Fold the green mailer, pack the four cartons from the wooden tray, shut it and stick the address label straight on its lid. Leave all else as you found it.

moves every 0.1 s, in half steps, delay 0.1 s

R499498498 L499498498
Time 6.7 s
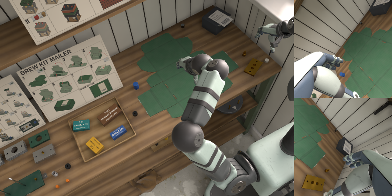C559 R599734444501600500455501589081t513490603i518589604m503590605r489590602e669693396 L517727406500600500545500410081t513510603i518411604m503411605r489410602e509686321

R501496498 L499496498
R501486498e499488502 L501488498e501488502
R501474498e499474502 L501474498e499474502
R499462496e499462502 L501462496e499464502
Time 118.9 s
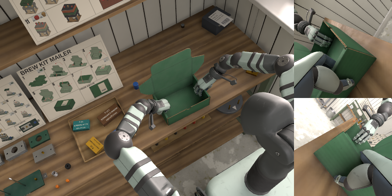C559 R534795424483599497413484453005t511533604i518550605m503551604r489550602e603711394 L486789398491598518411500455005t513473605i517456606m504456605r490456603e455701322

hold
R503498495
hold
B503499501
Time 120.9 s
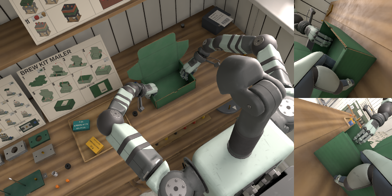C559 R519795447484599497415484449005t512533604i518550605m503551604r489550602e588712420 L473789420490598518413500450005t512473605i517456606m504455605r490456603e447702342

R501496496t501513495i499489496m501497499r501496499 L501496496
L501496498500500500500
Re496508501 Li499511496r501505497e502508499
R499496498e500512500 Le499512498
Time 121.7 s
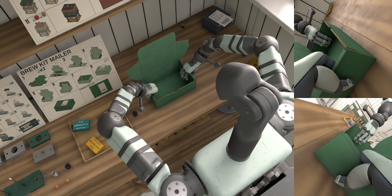C559 R519795447484599497415484449005t511532604i518549605m504550604r490550602e590714420 L473789420490598518413500450005t512473605i516457606m504456605r490456602e446704341

Re504518499 Le500516494
R501498496e501518498 Le501516496
Re499516498 Le501518496
Re498514499 L499498498e501514498
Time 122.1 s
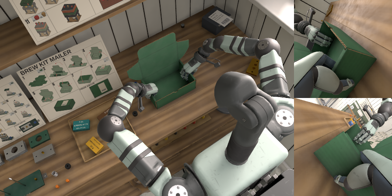C559 R519795447484599497415484449005t511532604i518549605m504550604r490550602e592717420 L473789420490598518413500450005t512473605i516457606m504456605r489456602e446706339

Re498514499 Le502512499
R499500498
hold
hold
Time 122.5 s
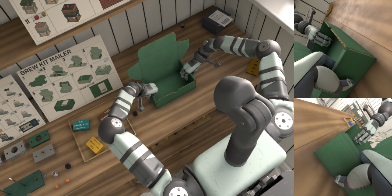C559 R519795447483599497415484449005t511532604i518549605m504550604r490550602e593719420 L473789420490598517413500450005t512473605i516457606m504456605r489456602e446708338

R501498496
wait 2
Rt501509497i500493498m500499500r500498499 Lt501488497i500506498m500503499r501503499
Rt500501500i500499500m500499500r500499500 Lt500498500i500501500m500501500r500501500
Rt500499500i500501500m500501500r500501500 Lt500501500i500499500m500499500r500499500
hold
Rt500499500i500501500m500501500r500501500 Lt500500499i500499500m500499499r500499500
Rm500501500r500501500 Lt500500499i500498501m500498500r500498500
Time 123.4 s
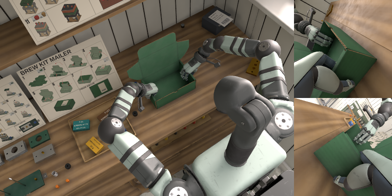C559 R519795447483599497415484449009t511531604i518551606m504552605r490551603e593719420 L473789420490598518413500450008t512476605i516456606m504455605r489454602e446708338

Rt500496500i500504500m500504500r500504500 Lt501503499i499491501m500495500r500496500
Rt501492500i500507499m500507500r500507500 Lt501506499i500487499m500491500r500492500
Rt501492500i500507499 Lt501507500i500484498m500490500r500489500
Ri500503500m500503500 Lt500504501i501491499
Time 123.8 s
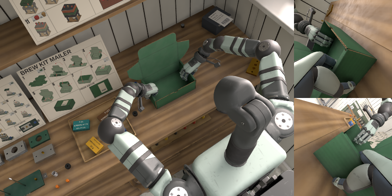C559 R519795447483599497415484449018t512526604i518556605m504556605r490556603e593719420 L473789420490598518413500450019t513479604i516448606m504448605r489449602e446708338

Rr500501499 Lt500500501i501497500
Lt500497500
hold
Li501501500
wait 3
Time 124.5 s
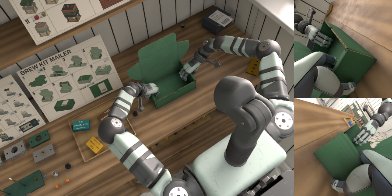C559 R519795447483599497415484449024t512522604i518558605m504558605r490558602e593719420 L473789420490598518413500450024t513480604i518443605m504443605r489442602e446708338

hold
hold
hold
R501498496 L500498494
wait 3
R502452493 L498456492
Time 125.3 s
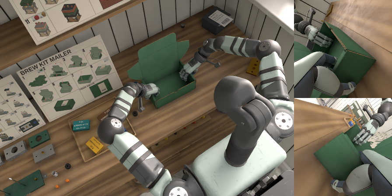C559 R519795447483599497415484449024t512522604i518558605m504558605r490558602e593719420 L473789420490598518413500450024t513480604i518443605m504443605r489442602e446708338

R506408490 L494416485502498499500t500502500i500498500m499497500r500498500
R514400490 L488418478501490498500i500497500r500497500
R519414493498506501500t501499500 L481442476499482496500i500498500r500498500
R514442498494518502500 L477462481499474496500t500504500i500496500m500496500r500496500
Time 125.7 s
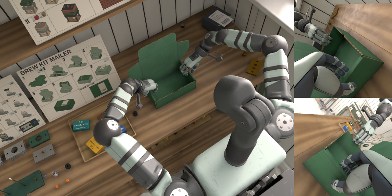C559 R521780446483599497415484450024t512522604i518558605m504558605r490558602e598710417 L471776417490598518415501447027t513481604i518441605m503441605r489440602e445700332

R511470501488528503500t500498500i500501500r500501500 L476474486499466496500t500502500i500498500m500498500r500499500
R513482503486532504500 L475478484498464494500t500505500i500495500m500496500r500496500
R515484502486534504500m500501500 L472480480498464494500t500501500i500499500m500499500r500499500
R515482500487534505500e541520491 L470480479499464496500t500504500i500496500m500496500r500495500
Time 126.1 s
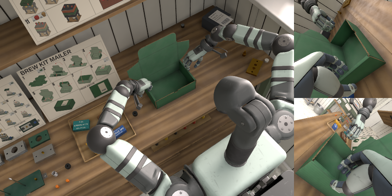C559 R524771447480598493408479468026t513520604i518558605m504558605r490559602e606708415 L466770414489598514430503429034t512484604i518438605m503438605r489437602e442696325

R516482500487534505500t500499500i500501500r500501500e543522489 L467484478499464496500t500501500i500499500m500499500r500498500
R519484501486534504500 L465488478501464496500t500505500i500496500m500495500r500495500
R517484502486534504500m500501500r500501500 L464490481500464494500t500501500i500499500m500499500r500499500
R517484502487534505500 L464490482498464494500t500504500i500496500m500496500r500496500
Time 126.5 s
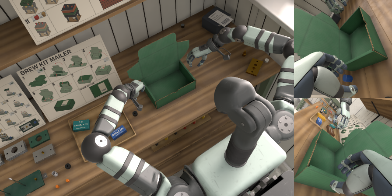C559 R527768447475596489403474495027t512519604i518559605m504559605r490560602e617712412 L459766409489599511453505412040t512487604i518435605m503434605r489434602e439694317

R519486501487534505500t500499500i500501500r500501500 L462492483499464496500t500507500i500493500m500494500r500494500
R519486503488534503500 L462494483499464496500t500510500i500490500m500491500r500491500e490504486
R519486503488534503500t500499500m500501500r500501500 L461496483499464496500t500511500i500489500m500489500r500489500
R519486501486534504500 L459500486498464494500t500511500i500489500m500489500r500489500
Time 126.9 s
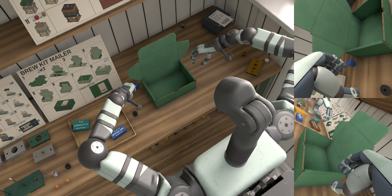C559 R531765448469594487407472523029t512519604i518560605m504560605r490561602e625714409 L450765406491599507479505402053t512493605i518427605m503428605r489427603e437693313

R519486501487534505500t500499500i500501500r500501500 L460500488498464494500
R519486501487534505500 L460500488499464496500
R519486501486534504500t500498500m500501500r500501500 L460502488499464496500
R519484501486534504500 L458504490499464496500
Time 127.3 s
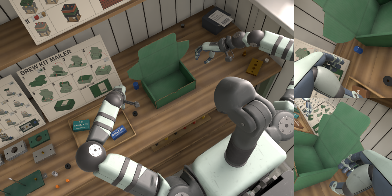C559 R535762449462591487418473550030t512518604i518561605m504561605r490562602e632717405 L441765403493600504507505400075t512504604i518416605m503417605r489416603e436693311

R518484499489534505500i500501500r500501500 L456506491499464496500
R519486501488534503500 L458506490499464496500
R519486501486534504500m500501500r500501500 L463506491501464496500
R518486499486534504500 L464512491501464496500
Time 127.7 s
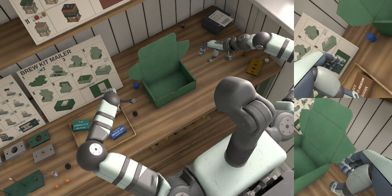C559 R539759450456589489435477572033t512517604i518562605m504562605r490562602e636718401 L432766402496600502535503406075t512504604i518416605m503417605r489416603e437693312

R518486499486534504500t500499500i500501500r500501500 L466516490499466496500
R519486501487534505500m500501500 L469520492499468496500
R517486502489532505500 L471528493499470496500
R510490499492518502500 L475552492499482498500
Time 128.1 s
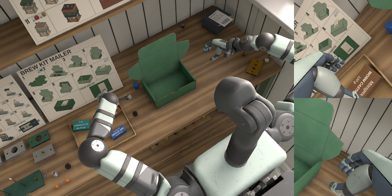C559 R543756451450586492457483589034t512516604i518563606m504563605r490563602e639719399 L425770400499600501558501419075t512504604i518416605m503417605r489416603e437695315

L480568493e485544514
L486548495
R499498496502500499500 L495516497
R501498496
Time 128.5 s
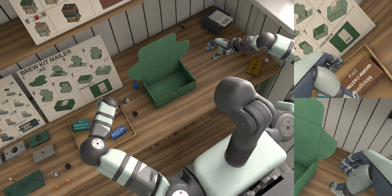C559 R544755451449586493465486593035t512516604i518563606m504563605r490563602e639719399 L420781400500600500564500424075t512504604i518416605m503417605r489416603e435701318

hold
hold
hold
R499500498
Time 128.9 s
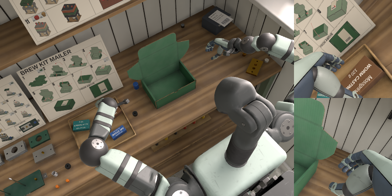C559 R544755451449586494465485592035t512516604i518563606m504563605r490563602e639719399 L420781399500600500564500423075t512504604i518416605m503417605r489416603e435701318

R499500498 L499500498
hold
L499498498
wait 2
L499520498
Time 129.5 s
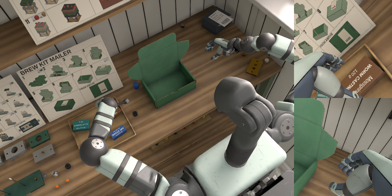C559 R544755451449586494465486592035t512516604i518563606m504563605r490563602e639719399 L420781400500600500564500423075t512504604i518416605m503417605r489416603e435701318

L500540500
L499540498
L499530498
L501526496
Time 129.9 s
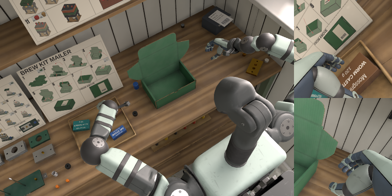C559 R544755451449586494465486592035t512516604i518563606m504563605r490563602e639719399 L420789400500600500564500423075t512504604i518416605m503417605r489416603e435705320

L501522496
L501512498
hold
L499500498
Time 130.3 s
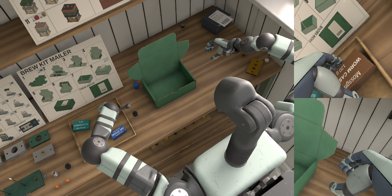C559 R544755451449586494465486592035t512516604i518563606m504563605r490563602e639719399 L420793400500600500564500423075t512504604i518416605m503417605r489416603e434707321

Lt501498500i500501500m500502500r500501500
Lt501495500i500505500m500506500r500504500
Lt500492500i500508500m500509500r500507500
Lt500490500i500510500m500511500r500510500
Lt500490500i500510500m500505500r500511500
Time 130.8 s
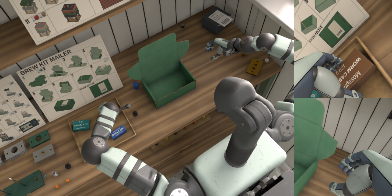C559 R544755451449586494465486592035t512516604i518563606m504563605r490563602e639719399 L420793400500600500564500423063t513498605i518423606m503424605r489421603e434707321

Lt500496500i500504500m500499500r500504500
Lt500499500i500499500m501501500r500504500
Lt500487500i500505500m501504500r500501500
Lt501475497i499513499m500509499r501502500
Lt502467494i499518498m500510499r501504499
hold
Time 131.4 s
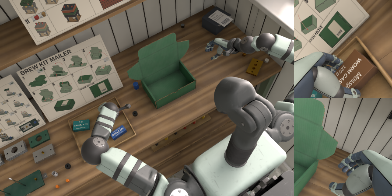C559 R544755451449586494465486592035t512516604i518563606m504563605r490563602e639719399 L420793400500600500564500423053t513493605i518428605m504427605r489427603e434707321

Lt502468493i500519498m500511498
Lr500505500
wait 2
L501450498
L502404499t502470494i499518498
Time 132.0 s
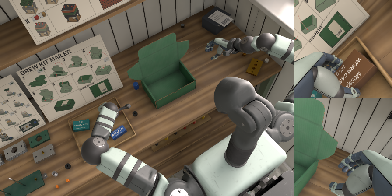C559 R544755451449586494465486592035t512516604i518563606m504563605r490563602e639719399 L420792400500600500564500423052t513493605i518428605m503428605r489428602e434707321

L510392499t501471494i499517498m501510499
L518406497500502500500t501473495i500516499m501509499r500504500
L521434501500512500500t500474495i500515499e507476488
L522464505500526500500
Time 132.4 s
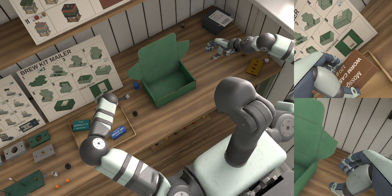C559 R544755451449586494465485592035t512516604i518563606m504563605r490563602e639719399 L423770400500600501563501422052t513493605i518428605m504428605r489428602e437696317

L519480503500534500500t500474496
L521484501500536500500
L525488500500536500500
L527490501500538500500
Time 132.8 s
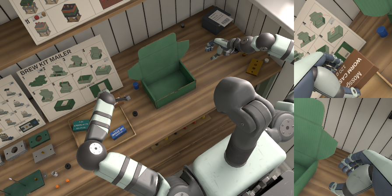C559 R544755451449586494465486592035t512516604i518563606m504563605r490563602e639719399 L428766401500600500541500409052t513493605i518428606m504428605r489428602e436694313

L528492503500538500500t500472495
L530494505500538500500t500470494i500516498
L532494504500536500500t500468493i500518498m500510498r501504500
L532496502500536500500
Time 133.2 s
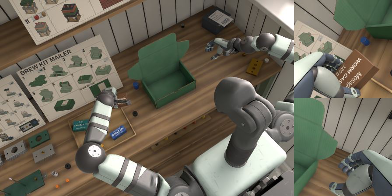C559 R544755451449586494465486592035t512516604i518563606m504563605r490563602e639719399 L434765403500600500513500401052t513493605i518428605m504428605r489428602e436694311

L532496502500538500500
L532496502499538498500t501469494i499517498
L530494505499536498500t501471494i499516498
L530494505502536499500t501472495i499515499m500509499r500504500
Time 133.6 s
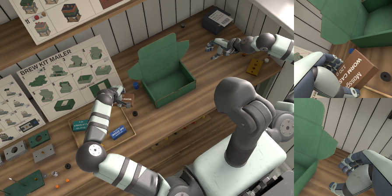C559 R544755451449586494465486592035t512516604i518563606m504563605r490563602e639719399 L441764404500600500484500401052t512493605i518428605m504428605r490428602e436695311

L533496506502538499500t501474496i500514499m500508499
L531496506500538500500t500475496i500513499r500503500
L529496507500536500500
L533498508500536500500e508510529
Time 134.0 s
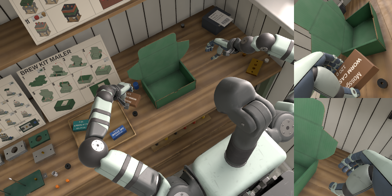C559 R544755451449586494465486592035t512516604i518563606m504563605r490563602e639719399 L448764406500600500457500410052t512493605i518428606m503428605r489428603e437695315

L548498518500534500500t501474496i500514499
L566498530500530500500
L580498543500526500500t501473495i500515498
L588500553500524500500
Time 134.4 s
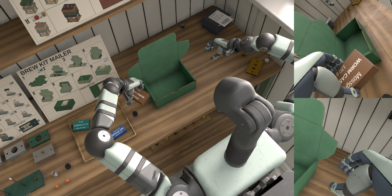C559 R544755451449586494465486592035t512516604i518563606m504563605r490563602e639719399 L460764411500600500436500424052t513493605i518428606m503428605r489428603e441696323

L590504559502522499500t501472495m500509499
L588504560502522499500
L587502558501522502500t501473496
L587504556501524502500t501474496i499514499
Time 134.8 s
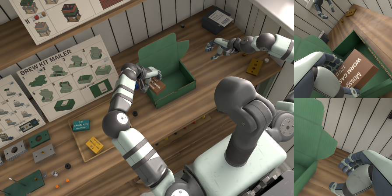C559 R544755451449586494465486592035t512516604i518563606m504563605r490563602e639719399 L480765425500600500423500436052t513493605i518428605m503428605r489428603e452698339

L584510552502524499500t501475496m500508499
L575520549502522499500
L555542535502514499500
L535564522502508499500t501474496
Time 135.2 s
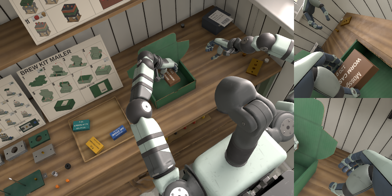C559 R544755451449586494465486592035t512516604i518563606m504563605r490563602e639719399 L498769437500600500413500450053t513493605i517428605m503428605r489428603e469706354

L515584509
L504594499
L499568496t501473496i500515499m501509499
L499536496
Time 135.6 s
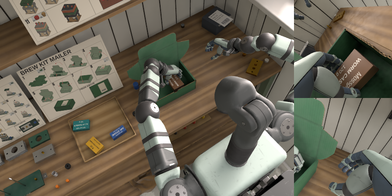C559 R544755451449586494465486592035t512516604i518563606m504563605r490563602e639718399 L501788439501600500412501452052t513493605i517428605m503428605r489428603e475720359

L501520496501500502500
L500518494t500479497i500511499m500507499r500503500
L499510496t500493500i500504500m500502500r500501500
Lt500501500i500499500m500499500r500499500
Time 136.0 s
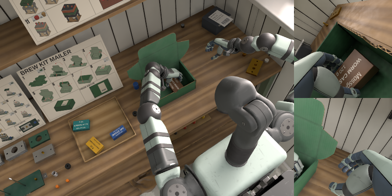C559 R544755451449586494465486592035t512516604i518563606m504563605r490563602e639719399 L501793439500600500412500452053t513493605i518428605m504428605r489428603e476724360

hold
Li500499500m500499500r500499500
Lt500500499i500499500m500499500r500498500
Lt500502500i500497500m500497500r500496500
Lt500507500i500493500m500494500r500493500
Lr500495500
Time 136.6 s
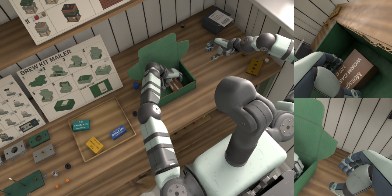C559 R544755451449586494465486592035t512516604i518563606m504563605r490563602e639719399 L501793439500600500412500452059t513497604i518425605m504425605r489424603e476725360

Lt500503500i500497500m500497500
Li500501500
hold
Lt500499500
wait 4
L500498492
hold
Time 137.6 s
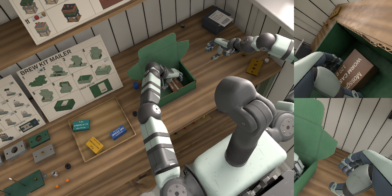C559 R544755451449586494465486592035t512516604i518563606m504563605r490563602e639719399 L501793439500600500412500452067t513500605i518421605m504421605r489420603e476725360

hold
hold
L499450496
L498404494
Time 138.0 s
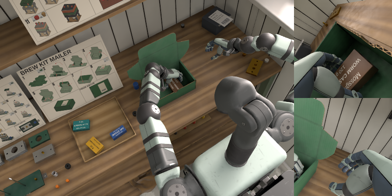C559 R544755451449586494465486592035t512516604i518563606m504563605r490563602e639719399 L501793439500600500412500452067t513500605i518421605m504421605r489420603e475724360

L493394489
L485408483499498498500
L466428474499490498500
L449448462500482500500e444454461
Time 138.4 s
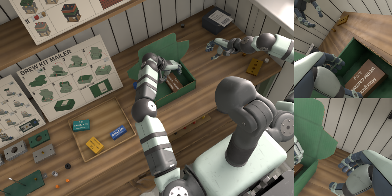C559 R544755451449586494465485592035t512516604i518563606m504563605r490563602e639719399 L499773438500600501412500452067t513500605i518421605m504421605r489420603e472710356

L429468448500476500500e426462447
L417484437499472498500
L412492434499470498500
L410494435500472500500t500501500i500499500
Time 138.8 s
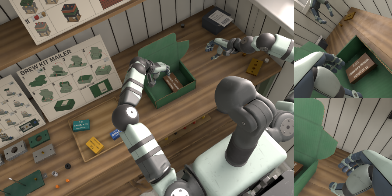C559 R544755451449586494465486592035t512516604i518563606m504563605r490563602e639718399 L485765428500600501422501437067t513500605i518421605m504421605r489420603e457700344

L411494436500472500500
L411494436498472501500
L410496439498472501500
L409498443500472500500
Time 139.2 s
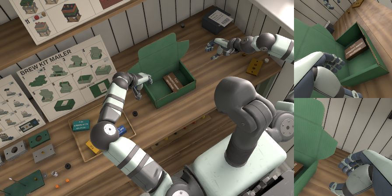C559 R544755451449586494465486592035t512516604i518563606m504563605r490563602e639719399 L465764414500600501438500421068t513501605i518420605m504421605r489420603e443696327

L404500449500472500500
L402502456500472500500e471514452
L399504462499472498500
L396508465500472500500
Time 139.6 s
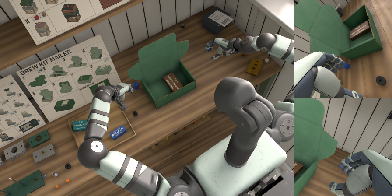C559 R544755451449586494465486592035t512516604i518563606m504563605r490563602e639719399 L444764403500600501457501410068t513501605i518420605m504421605r489420603e436696313

L396508467500472500500
L398506467500472500500
L398506467498472501500
L396506467498472501500
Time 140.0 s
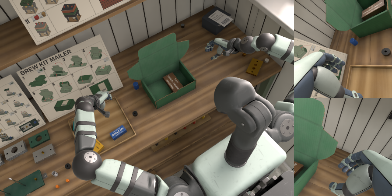C559 R544755451449586494465486592035t512516604i518563606m504563605r490563602e639719399 L420766396501600501477501403068t513501605i518420605m504421605r489420603e432699306

L396508467500472500500
L401510468501472502500
L412522471501474502500
L430538477501478502500
